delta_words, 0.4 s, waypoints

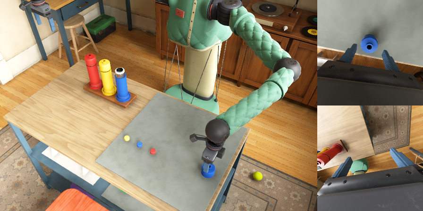R -622 752 1376, 0 100 0, -80 0 60, 110. L 206 996 654, -1 100 0, 52 0 85, 74. Base. Camera 1080, -1 71 71, 100 1 0

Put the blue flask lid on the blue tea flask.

R tipaway 0 L left 2 down 51 near 2 B500500500
